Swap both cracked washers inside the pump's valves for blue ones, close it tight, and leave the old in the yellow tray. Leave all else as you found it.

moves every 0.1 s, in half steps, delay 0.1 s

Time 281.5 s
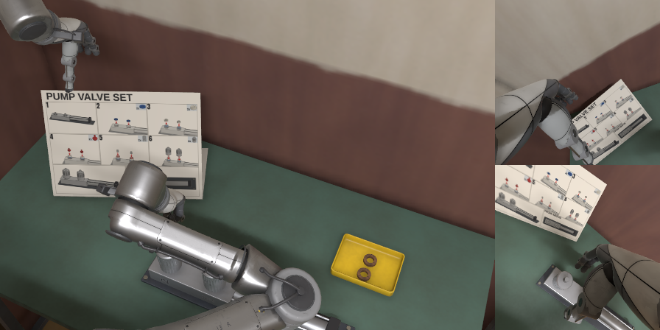C550 R452755417489595472534530589080t511503633i526599635m507599635r489543571e517737365 L413689478500600500485500401104t509510633i525388635m506387635r489387631e328660425

done
